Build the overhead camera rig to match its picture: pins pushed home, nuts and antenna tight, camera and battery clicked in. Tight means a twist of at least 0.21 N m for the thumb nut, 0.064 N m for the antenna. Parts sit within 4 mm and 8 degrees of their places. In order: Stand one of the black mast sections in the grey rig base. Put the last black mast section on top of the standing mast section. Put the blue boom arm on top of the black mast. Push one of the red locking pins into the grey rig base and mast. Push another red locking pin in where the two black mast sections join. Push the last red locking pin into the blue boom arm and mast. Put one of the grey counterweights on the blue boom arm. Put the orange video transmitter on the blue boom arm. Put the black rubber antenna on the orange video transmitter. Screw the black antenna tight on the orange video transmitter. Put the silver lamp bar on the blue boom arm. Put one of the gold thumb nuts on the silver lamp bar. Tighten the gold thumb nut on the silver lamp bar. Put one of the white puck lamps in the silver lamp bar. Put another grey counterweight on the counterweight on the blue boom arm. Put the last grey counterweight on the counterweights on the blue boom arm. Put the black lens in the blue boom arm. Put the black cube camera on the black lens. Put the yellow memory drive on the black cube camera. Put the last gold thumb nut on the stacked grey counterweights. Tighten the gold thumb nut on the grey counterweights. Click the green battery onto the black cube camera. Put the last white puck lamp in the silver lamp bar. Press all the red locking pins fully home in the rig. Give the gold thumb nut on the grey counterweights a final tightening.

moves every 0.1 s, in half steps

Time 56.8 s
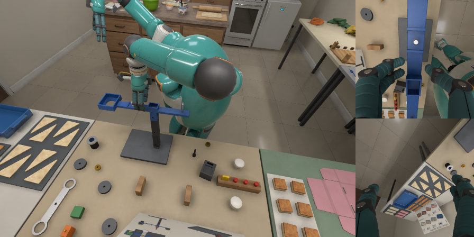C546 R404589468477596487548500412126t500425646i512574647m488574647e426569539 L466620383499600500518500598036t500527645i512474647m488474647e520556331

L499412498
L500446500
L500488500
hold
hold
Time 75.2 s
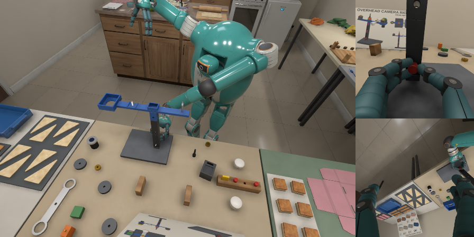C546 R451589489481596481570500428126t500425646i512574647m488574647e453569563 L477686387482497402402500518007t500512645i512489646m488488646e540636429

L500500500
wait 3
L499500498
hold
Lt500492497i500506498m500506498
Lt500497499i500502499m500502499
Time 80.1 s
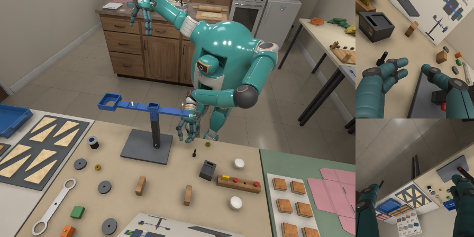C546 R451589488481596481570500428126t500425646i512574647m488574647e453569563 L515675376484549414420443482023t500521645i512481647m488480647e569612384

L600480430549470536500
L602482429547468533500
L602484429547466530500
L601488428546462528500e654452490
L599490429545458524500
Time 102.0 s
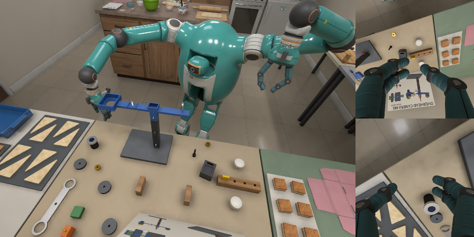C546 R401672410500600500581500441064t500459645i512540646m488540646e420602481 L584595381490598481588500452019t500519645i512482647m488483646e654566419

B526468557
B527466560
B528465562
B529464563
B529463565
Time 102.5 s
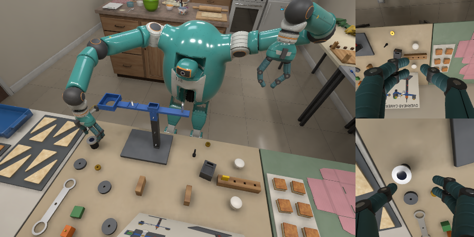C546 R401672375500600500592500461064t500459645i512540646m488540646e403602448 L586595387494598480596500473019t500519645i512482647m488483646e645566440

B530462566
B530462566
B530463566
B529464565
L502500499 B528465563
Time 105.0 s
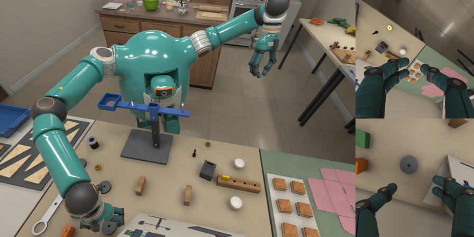C546 R442674285500600500598500522064t500459645i512540646m488540646e400603346 L584595404507598480594500535019t500519645i512482647m488483646e601566482

R473566518502504499500
R476574515
R486566508500502500500
R497548502
R500524500
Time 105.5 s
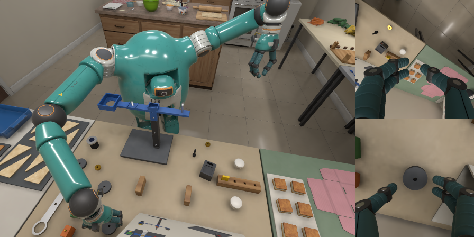C546 R437690288500600500598500520064t500459645i512540646m488540646e396611347 L584595404507598480594500535019t500519645i512482647m488483646e601566482

hold
hold
R500514500
R499528498t500504500i500496500m500496500
R499534498t500505500i500495500m500495500
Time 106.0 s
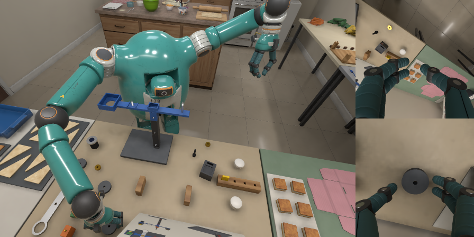C546 R437694288500600500598500520063t500460646i512539646m488539646e397613347 L584595404507598480594500535019t500519645i512482647m488483646e601566482

R500526500t500505500i500495500m500495500
R501514502t500505500i500495500m500495500
Rt500505500i500495500m500495500
Rt500505500i500495500m500495500
R500502500t500501500i500499500m500499500
Rt500509498i500494499m500494499
Rt500518495i500487497m500487497
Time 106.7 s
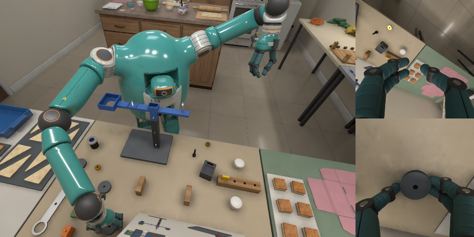C546 R437698288500600500598500520050t500466646i512533647m488533647e398615347 L584595404507598480594500535019t500519645i512482647m488483646e601566482

R500496500t500525492i500481495m500481495
R501474502e492478499
R502448506t500524492i500481495m500480495e483462500
R506430521e470454507
R508426541500498500500e460452513
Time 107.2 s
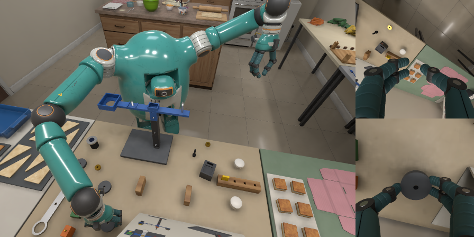C546 R437689290500600500598500520047t500469645i512532646m488532646e394609347 L584595404507598480594500535019t500519645i512482647m488483646e601566482

R515426566t500524493e450448517
R519428586502496499500e448448521
R521428594502496499500
R522422596
R523424598503496500500
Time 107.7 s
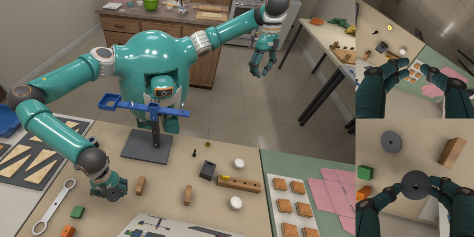C546 R442669312500600499597500523047t500469645i512532646m488532646e381595353 L584595404507598480594500535019t500519645i512482647m488483646e601566482

R523426598503496500500
R526424595502496499500
R531422592
R539420589503496500500e508460504
R548420584e525458496
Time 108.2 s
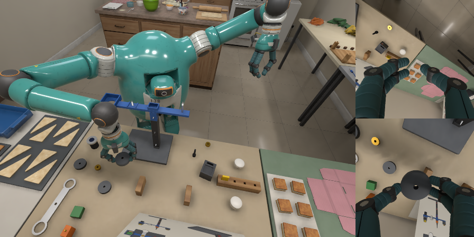C546 R449649337501600500597500526047t500469645i512532646m488532646e378585357 L584595404507598480594500535019t500519645i512482647m488483646e601566482

R556420578501496502500e539460489
R564420572e552460483
R572422563503496500500e566462478
R579420559502496499500e577458480
R584424552e587458483
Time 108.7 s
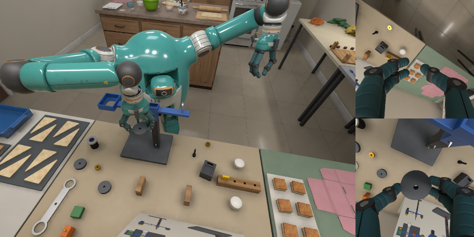C546 R467628356500600500596500529047t500469645i512532646m488532646e393574353 L584595404507598480594500535019t500519645i512482647m488483646e601566481

R589422546500496500500e594456489
R591422542e599454499
R589426543500496500500e598454507
R589426543e598456514
R590428540502496499500e596458521
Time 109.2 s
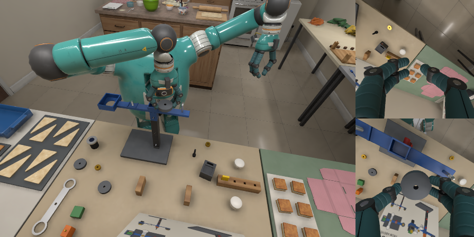C546 R491608368500600500595500532047t500469645i512532646m488532646e419562353 L584595404507598480594500535019t500519645i512482647m488483646e601565482

R583446538
R572470533500498500500
R543500521
R515526506
R500526500
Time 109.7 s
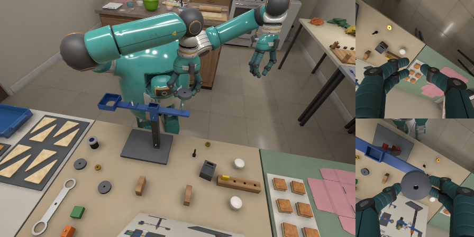C546 R506603375499600500594500534047t500469645i512532646m488532646e435559357 L584595404507598480594500535019t500519645i512482647m488483646e601566482

hold
hold
hold
R496514498499500496500
R492528496
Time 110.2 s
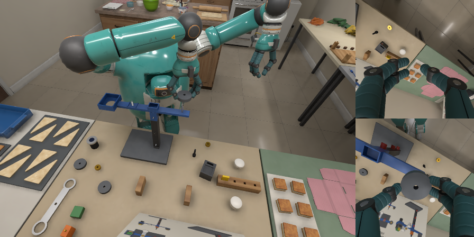C546 R506605375501600500594499534047t500469645i512532646m488532646e434560356 L584595404507598480594500535019t500519645i512482647m488483646e601566482

R492528496500500497500
R498522497
R500522500
R501528502e498506497
R501534502
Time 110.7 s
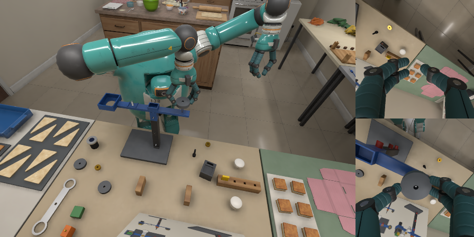C546 R505613375502600500594498534047t500469645i512532646m488532646e433563354 L584595404507598480594500535019t500519645i512482647m488483646e601566482

R500538500
R500538500
R500532497
R502524499
R500518500
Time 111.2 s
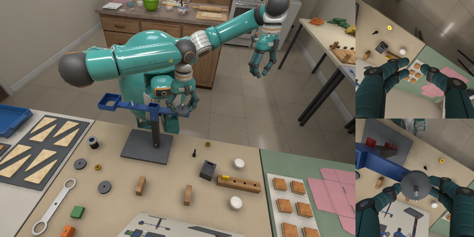C546 R505622374502600500594498534047t500469645i512532646m488532646e433567352 L584595404507598480594500535019t500519645i512482647m488483646e601566482

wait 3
Rt500512497i500490498m500490498
Rt500501500i500499500m500499500
Rt500499500i500501500m500501500
R500498500t500498500i500503500m500503500
Rt500497500i500503500m500503500
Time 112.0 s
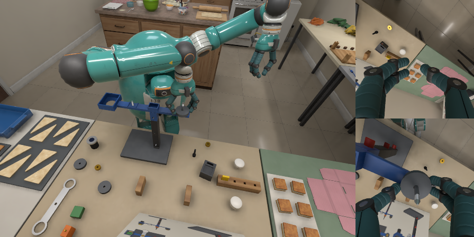C546 R505623374502600500594498534051t500466645i512534646m488534647e433568352 L584595404507598480594500535019t500519645i512482647m488483646e601566482

Rt500497500i500503500m500503500
Rm500502500
Ri500501500
R498496501t500498500
R498474501
R500448500
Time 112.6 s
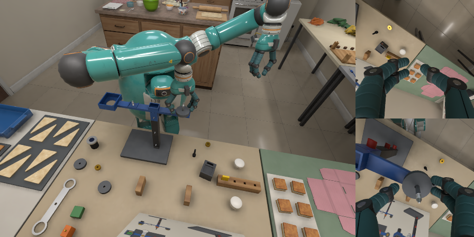C546 R505621374502600500594498534057t500463645i512537646m488537646e433567352 L584595404507598480594500535019t500519645i512482647m488483646e601566482

R500426500499502498500
R494420495500504500500t500504500i500496500m500496500e492460519
R464432469500506500500t500511500i500489500m500488500
R434452442500508500500t500506500i500495500m500495500
R413474423500510500500t500502500
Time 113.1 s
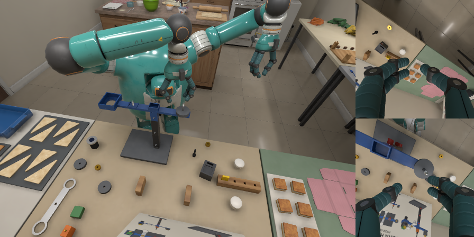C546 R498603368503600500595497530044t500470645i512530647m488530647e424560354 L584595404507598480594500535019t500519645i512482647m488483646e601566482

R406488418501510502500t500501500i500499500m500499500e408512497
R405494416500510503500t500510498i500492499m500492499e408514501
R406496418498510501500t500503500i500497500m500497500e414518505
R407502415500508503500t500504500i500497500m500497500e422522506
R407498415498508501500t500511497i500491498m500491498e428518511
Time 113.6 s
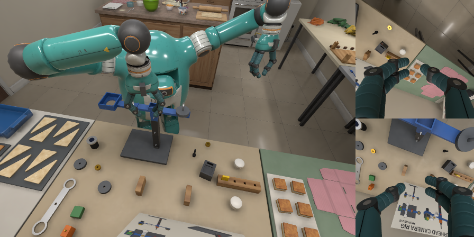C546 R472601345502600500598498521036t500474645i512526646m488527646e400565355 L584595404507598480594500535019t500519645i512482647m488483646e601566482

R405502416500510500500t500503500i500497500m500497500e435518513
R405500416500510500500t500497501i500501500m500500501e444518515
R408498417498508501500i500504501m500504501e454514515
R408500417500508503500e464512512
R407502415500510503500
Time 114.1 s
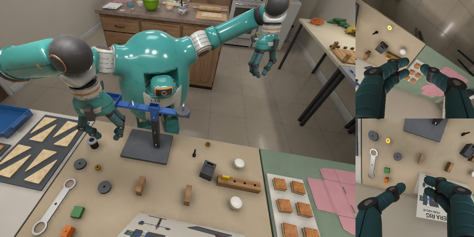C546 R447602323502600500599498513034t500474645i512525646m488525647e386569358 L584595404507598480594500535019t500519645i512482647m488483646e601566482

R407500415498510501500
R406500418498508501500
R406500418498508501500
R408508417498510501500
R411520417500510503500e516506491
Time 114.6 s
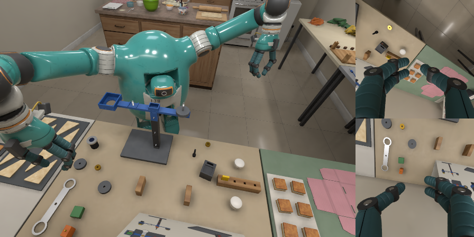C546 R421602300502600500600498504035t500474645i512525646m488526647e384573358 L584595404507598480594500535019t500519645i512482647m488483646e601566482

R417542422500510503500
R425562429497512502500
R441590444497512502500
R457606459498512501500
R476618475498512501500
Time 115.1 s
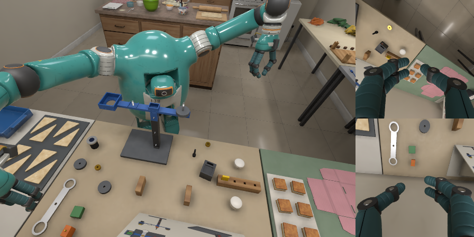C546 R403621284501600501600499493035t500474645i512525646m488526647e386581354 L584595404507598480594500535019t500519645i512482647m488483646e601566482

R490624487498510501500e476546501
R498624494498508501500e475544504
R500626497499510498500e481546502
R502628499500510500500
R503622500499508498500
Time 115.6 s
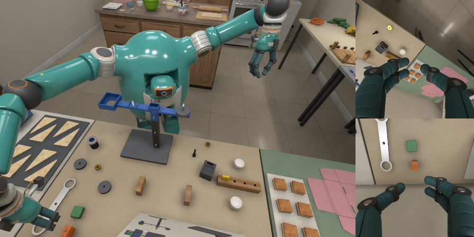C546 R401655282500600500599500484035t500474645i512525646m488526647e381594353 L584595404507598480594500535019t500519645i512482647m488483646e601566482

R501618502500506500500
R500602500500506500500
R502578499
R500554500
R500528500
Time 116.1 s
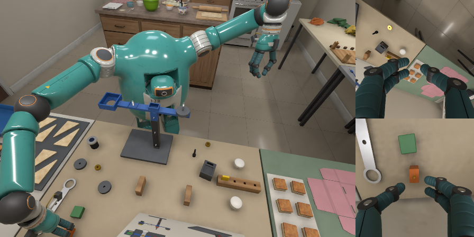C546 R402680282500600500598500480035t500474645i512525646m488526647e382606352 L584595404507598480594500535019t500519645i512482647m488483646e601566482

hold
hold
hold
R499522506500502500500
R499544508500504500500t500504500i500497500m500496500
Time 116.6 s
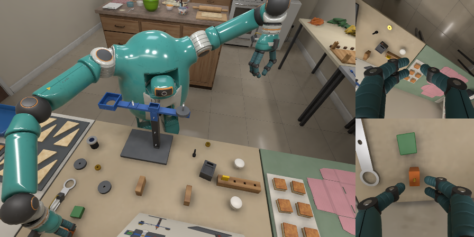C546 R402684283500600500598500479035t500474645i512525646m488526647e382607352 L584595404507598480594500535019t500519645i512482647m488483646e601566482

R499550506t500505500i500496500m500495500e503518500
R500540500i500496500e506514498
R500524500t500505500i500496500m500495500e504510499
Rt500505500i500496500m500495500e501504502
Rt500505500i500496500m500495500
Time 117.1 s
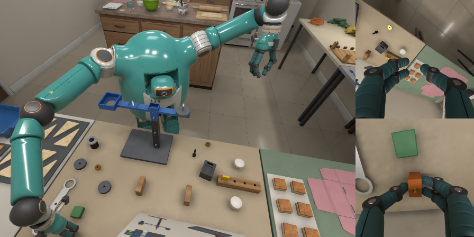C546 R402691283500600500598500479021t500481646i512520646m488519647e383611352 L584595404507598480594500535019t500519645i512482647m488483646e601566482

Rt500499500i500496500m500495500
Rt500504498i500497499m500497499
Rt500513495i500491497m500491497
R500496500t500523490i500486495m500485494
R501474502500502500500t500524489i500484494m500483493
R505446506i500483493m500482492
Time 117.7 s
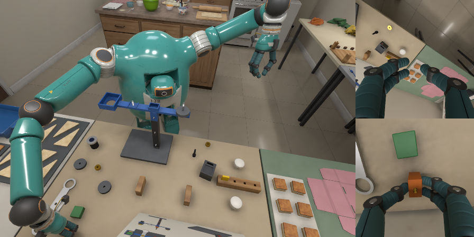C546 R402689283500600500598500478018t500483645i512518646m488517647e383610352 L584595404507598480594500535019t500519645i512482647m488483646e601566481

R516432521500510500500
R530430540500518500500
R545430561500528500500
R557430577500534500500
R563430585502538499500e467448529
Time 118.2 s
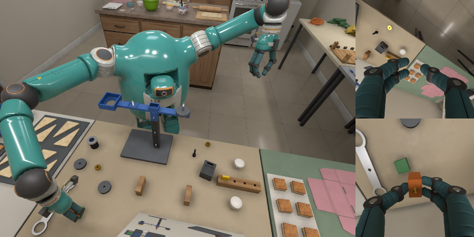C546 R411670296500600499592500460017t500483645i512518646m488517646e373597358 L584595404507598480594500535019t500519645i512482647m488483646e601566482

R565428587502540499500e476450525
R565428587502540499500
R565430587503540498500
R565428587503540498500
R565428587502538499500
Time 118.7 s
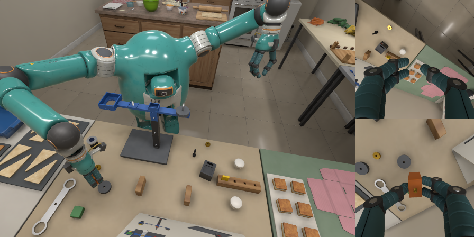C546 R428651319500600499571499429017t500483645i512518646m488517646e368586363 L584595404507598480594500535019t500519645i512482647m488483646e601566481

R565428587502538499500
R567428587503540500500
R566428585503540500500e527464490
R566428585502540499500e532460489
R566428588502540499500e539462486
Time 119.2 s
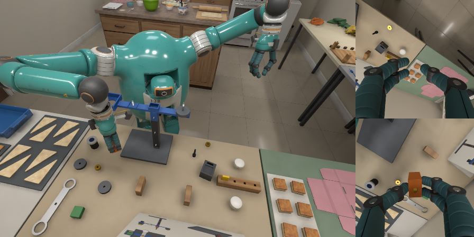C546 R445632342500600498541499409017t500483645i512518646m488517646e374577362 L584595404507598480594500535019t500519645i512482647m488483646e601566481

R565428587502540499500e548460484
R566428585502540499500e556452485
R565430587503540500500
R565430587503540500500
R562432583502538499500
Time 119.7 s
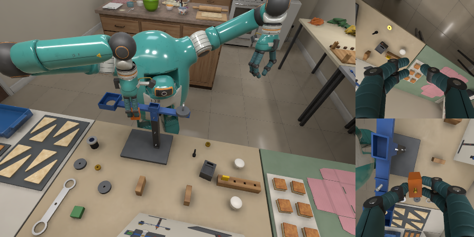C546 R463613365499600499506499400017t500483645i512518646m488517646e390565359 L584595404507598480594500535019t500519645i512482647m488483646e601566481

R560446580502536499500
R554466572502534499500
R533502545502522499500
R514530515
R500528500
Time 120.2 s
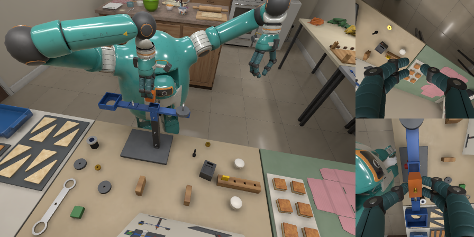C546 R474608380500600499483499402017t500483645i512518646m488517646e403556359 L584595404507598480594500535019t500519645i512482647m488483646e601566482

hold
hold
hold
R513508500497498500500
R523516500494498499500e526494498
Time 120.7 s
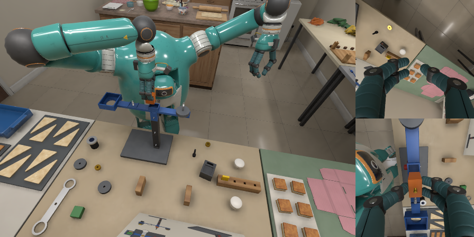C546 R474610380500600499483499401017t500483645i512518646m488517646e404557358 L584595404507598480594500535019t500519645i512482647m488483646e601566482

R518518501496498501500e520496497
R508518501e509500498
R500518500
R499518498
R500518500
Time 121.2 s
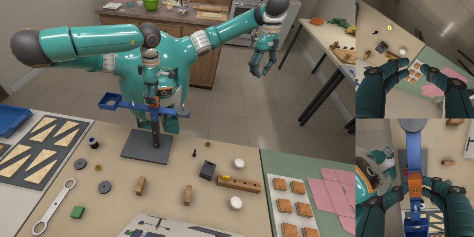C546 R477615380500600497484497401017t500483645i512518646m488517646e407557357 L584595404507598480594500535019t500519645i512482647m488483646e601565482

R500516500
R500510500
hold
hold
hold
Rt500516493i500487495m500486495
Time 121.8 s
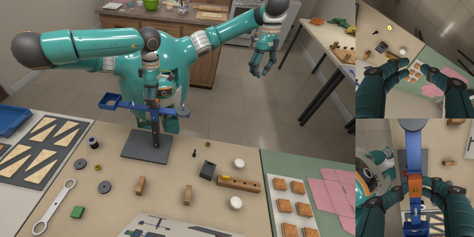C546 R477617380500600497484497401019t500482645i512518646m488518647e407558357 L584595404507598480594500535019t500519645i512482647m488483646e601565482

R500500500t500506498i500495499m500495499
R500498500t500499500i500501500m500501500
Rt500498500i500502500m500502500
Rt500497500i500503500m500503500
Rt500497500i500503500m500503500
Ri500503500
Rt500497500m500502500
R500496500m500502500 L496504498t500503500i500497500m500496500
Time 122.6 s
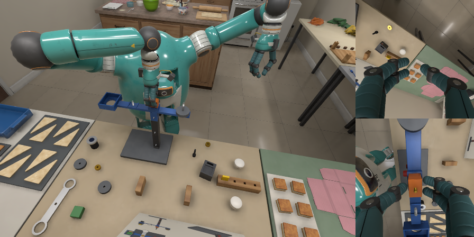C546 R477617380500600497484497401028t500478645i512523646m488522647e407558357 L584595404507598480594500535019t500519645i512482647m488483646e601566482

R500474500t500498500 L483524490500506500500
R499452498 L463548480500514500500t500503500
R490440493500496500500 L443572470500520500500
R474440482497494500500 L430588463500524503500
R448454464494488499500 L425594459500526503500
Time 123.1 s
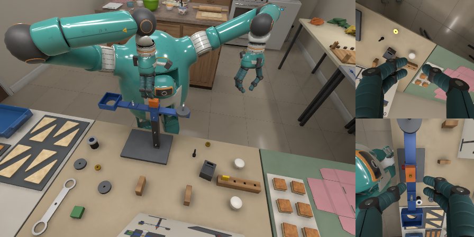C546 R473603377501600495488495401030t500476645i512523646m488523647e403555360 L571612396504598480598500520026t500522645i512479647m488479646e601564476

R423472450494480499500 L423594460498526501500
R407484439493476498500 L422596459497526502500e491480432
R399486435492474499500 L422596459497526502500e487478415
R398486434490474500500 L423596460497526502500e479484406
R400486432488474501500 L423596460497526502500e478498394
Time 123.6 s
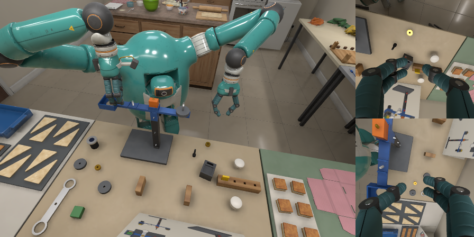C546 R447599360505599489510488401030t500476645i512523646m488523647e377563367 L551638385499598478600500497026t500522645i512479647m488479646e598559455

R401486434488474501500 L423596460497526502500e472508386
R401488434491474502500 L422596459497526502500
R407488439491476502500 L423594457496526501500
R418490447491478502500 L425596459496524501500
R439492458491484502500 L434594465497520502500
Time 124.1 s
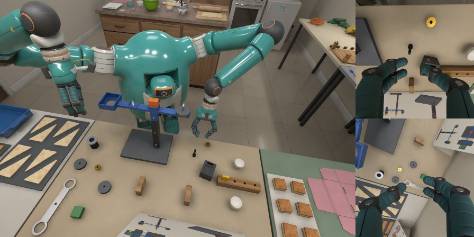C546 R423596344507598482531481407030t500476645i512523646m488523647e359571380 L530664374494597477597500474026t500522645i512479647m488479646e588565423

R458494471494490502500 L450588473497516502500e463554423
R479496486497494502500 L471574484497510502500e476546448
L490554493
L500532500
hold
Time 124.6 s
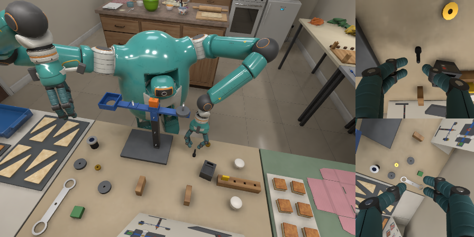C546 R419595342507598480534479408030t500476645i512523646m488523647e356572383 L525679371491597476595501468026t500522645i512479647m488479646e583577411

hold
hold
L508518491
L514534485499500498500
L510542490
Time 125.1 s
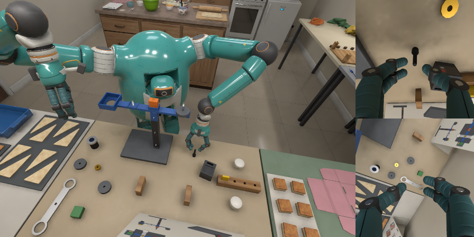C546 R419595342507598481534479408030t500476645i512523646m488523647e356572383 L527683369492597476595500468026t500522645i512479647m488479646e583579410

L504544495
L502546499
L498546501t500496500i500505500m500504500
L500542500t500495500i500506500
L500538500t500495500m500504500
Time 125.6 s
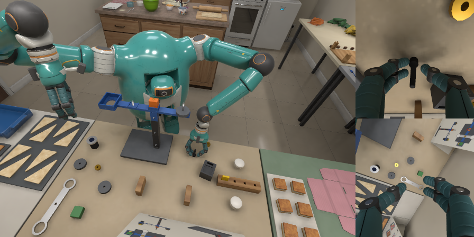C546 R419595342507598480534479408030t500476645i512523646m488523647e356572383 L527695368492597476595500468019t500518645i512483647m488482646e583589406

L500524500t500495500i500506500m500504500
Lt500495500i500505500m500504500
L503508500500500500500t500495500m500504500
Lt500501500i500498501m500505501
L506508501m500504500
